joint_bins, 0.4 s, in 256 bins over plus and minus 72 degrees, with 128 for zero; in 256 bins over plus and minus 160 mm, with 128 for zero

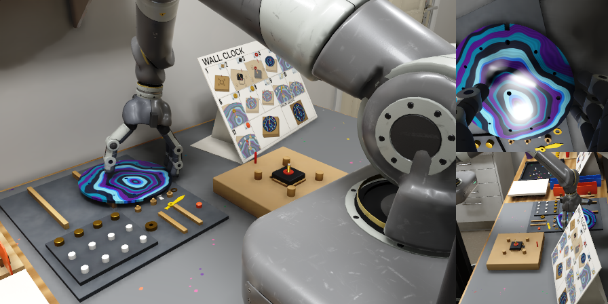R joints -10 63 -27 72 26 65 56, 745 -15 44, 4 18 -98, -24 -95 -19, 130, tips 0 -78 176, 30 75 178, 0 76 178, -30 76 178. Torso joints 797. Base. Camera -107 379 529, 71 -55 -44, -62 -79 -1

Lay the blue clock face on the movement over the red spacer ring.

127 131 129 120 123 133 125 218 128 128 128 128 128 128 128 128 128 128 128 128 128 128 128 128
